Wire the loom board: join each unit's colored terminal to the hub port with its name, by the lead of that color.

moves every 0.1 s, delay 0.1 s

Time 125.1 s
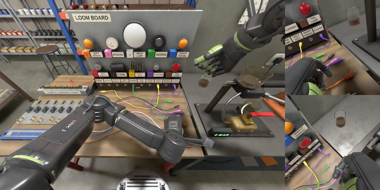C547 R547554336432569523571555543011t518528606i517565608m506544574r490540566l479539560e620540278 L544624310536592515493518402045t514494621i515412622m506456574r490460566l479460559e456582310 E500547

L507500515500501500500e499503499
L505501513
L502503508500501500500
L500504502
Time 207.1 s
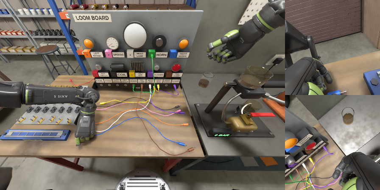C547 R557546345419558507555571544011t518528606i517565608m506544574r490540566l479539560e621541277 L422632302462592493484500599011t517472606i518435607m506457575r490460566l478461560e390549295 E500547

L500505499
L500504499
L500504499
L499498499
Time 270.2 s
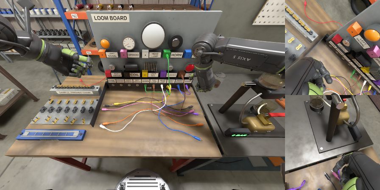C547 R569589350499590544565534432045t515506621i515588622m506543574r490540567l479539559e603531295 L453555340589542519545429446010t518471606i517435608m507456574r490460566l478461559e371546268 E500547

R503505488489513492500e477486512
R502508489489512492500e479495513
R503511489488512493500e478498514
R503513489488513493500e479502514
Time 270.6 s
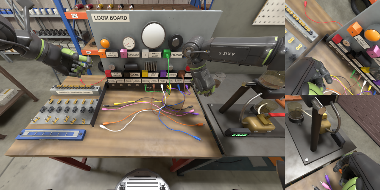C547 R571592345517595527554514417045t515506621i515588622m506543574r490540567l479539559e594527301 L453555340589542519545429446010t518471606i517435608m507456574r490460566l478461559e372546268 E500547

R504514490488513492500e480508515
R503517490488512492500
R503519490488512492500
R503521490489512493500e482518513
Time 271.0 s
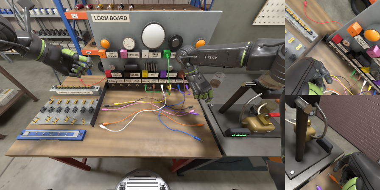C547 R572600340532595505537492407045t515506621i515588622m506543574r490540567l479539559e586533307 L453555340589542519545429446010t518471606i517435608m507456574r490460566l478461559e372546267 E500547

R504529489493508495500e489518509
R504537488e497520506
R504538489500501500500e500519504
R504533492
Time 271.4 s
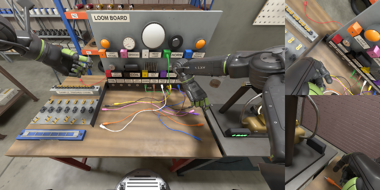C547 R574613336538592493527482405045t515506621i515588622m506543574r490540567l479539559e584541309 L453555340589542519545429446010t518471606i517435608m507456574r490460566l478461559e372546267 E500547

R502525496
R501518498e499516503
R500509499e501511501
hold
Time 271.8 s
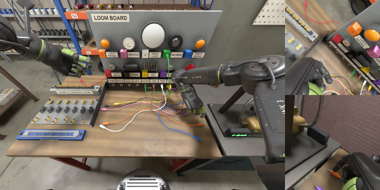C547 R575623334538592493526482405045t515506621i515588622m506543574r490540567l479539559e584546310 L453555340589542519545429446010t518471606i517435608m507456574r490460566l478461559e372546267 E500547

hold
hold
hold
R506499494500499500500
R511500489500497500500
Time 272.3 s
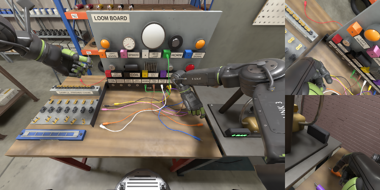C547 R575624334537593493527482405045t515506621i515588622m506543574r490540567l479539559e585546310 L453555340589542519545429446010t518471606i517435608m507456574r490460566l478461559e372546267 E500547

R513501487500497500500
R513501488500497500500
R508502492
R503504497
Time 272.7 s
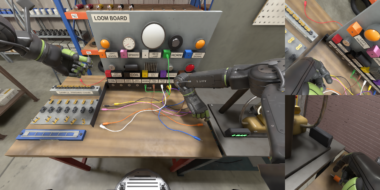C547 R580624330538592495531482407045t515506621i515588622m506543574r490540567l479539559e590545307 L453555340589542519545429446010t518471606i517435608m507456574r490460566l478461559e371546267 E500547

R500506499
R500506499
R500505499
R501504500t499500500
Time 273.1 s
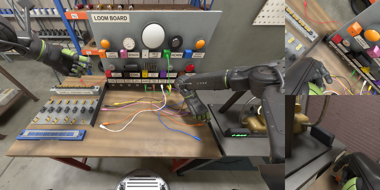C547 R580627329538592494531482407045t515506621i515588622m506543574r490540567l479539559e589547308 L453555340589542519545429446010t518471606i517435608m507456574r490460566l478461559e372546267 E500547

R501503503t500500501
R502501507t500500501
R502499510t500499500
R502500511t501498499
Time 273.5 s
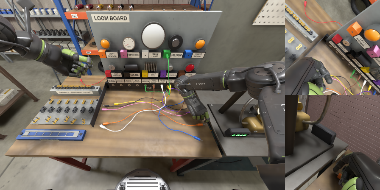C547 R580628332538592495531482407044t515507622i515588622m506543574r490540567l479539559e588548309 L453555340589542519545429446010t518471606i517435608m507456574r490460566l478461559e372546268 E500547

R502500511t500498499
R502499509t499499499
R501499505t498499500
Rt499500500
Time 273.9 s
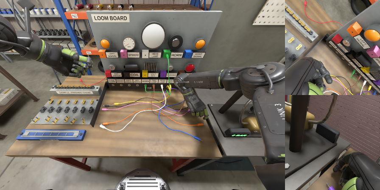C547 R581628336538592495531482407045t514505621i515588622m506543574r490540567l479539559e585549310 L453555340589542519545429446010t518471606i517435608m507456574r490460566l478461559e372546267 E500547

R501499499t499500501
hold
hold
R500497498t501503497i500494492
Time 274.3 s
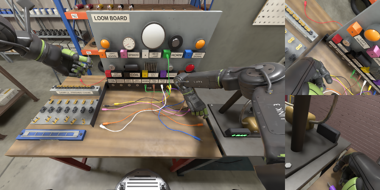C547 R581628336538592495531482407045t514506622i515588622m506543574r490540567l479539559e585549310 L453555340589542519545429446010t518471606i517435608m507456574r490460566l478461559e372546267 E500547

R500495497t502511489i501488486
R501493497t502512486i501489488
R500493497500501500500t501509489i501490494
R498496498502505499500t501507495i501491499
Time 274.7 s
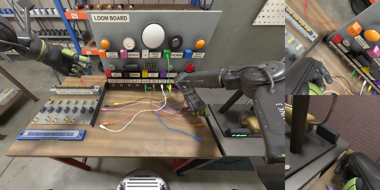C547 R581626336538592495531482407027t516517610i516575608m506543574r490540567l479539559e586548309 L453555340589542519545429446010t518471606i517435608m507456574r490460566l478461559e372546267 E500547

R495500499504509499500t502509498i501495499
R494502500505511499500t501509500i500495500
R494502500505512499500t500500499i501496499m500500499r500500499
R494502500505512500500i500497500m500500501
